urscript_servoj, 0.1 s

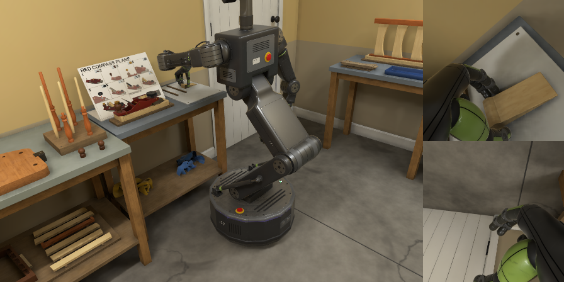R joints -11 26 -69 50 -69 -63 -11, 182 -362 434, 81 -59 4, 15 14 -98, 70, tips 15 5 124, 24 89 125, 6 90 126, -10 40 66, -22 39 60. L joints 78 9 -95 75 44 -69 77, 584 -25 787, 0 1 -100, -100 1 0, 51, tips 15 -14 124, 24 -80 125, 6 -80 125, -10 -40 66, -21 -39 59. Torso joints 342. Base. Camera -1033 1173 1443, 67 -57 -48, -68 -73 -7
servoj([-0.1880, 0.4465, -1.2006, 0.8743, -1.1990, -1.1062, -0.1933]) # right
rq_move(70) # right
set_thumb([0.015, 0.005, 0.124]) # right
set_index([0.024, 0.089, 0.125]) # right
set_middle([0.006, 0.090, 0.126]) # right
set_ring([-0.010, 0.040, 0.066]) # right
set_little([-0.022, 0.039, 0.060]) # right
servoj([1.3679, 0.1562, -1.6571, 1.3062, 0.7730, -1.2034, 1.3380]) # left
rq_move(119) # left
set_thumb([0.015, -0.014, 0.124]) # left
set_index([0.024, -0.080, 0.125]) # left
set_middle([0.006, -0.080, 0.125]) # left
set_ring([-0.010, -0.040, 0.066]) # left
set_little([-0.021, -0.039, 0.059]) # left
set_torso([0.342])
set_base([0.000, 0.000, 0.0000])

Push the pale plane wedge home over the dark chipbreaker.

set_thumb([0.015, 0.004, 0.125]) # right
set_index([0.024, 0.089, 0.126]) # right
set_little([-0.021, 0.039, 0.060]) # right
servoj([1.3621, 0.1565, -1.6591, 1.3053, 0.7660, -1.1996, 1.3413]) # left
rq_move(113) # left
set_thumb([0.015, -0.012, 0.124]) # left
set_index([0.024, -0.081, 0.125]) # left
set_middle([0.006, -0.081, 0.125]) # left
set_little([-0.022, -0.039, 0.060]) # left
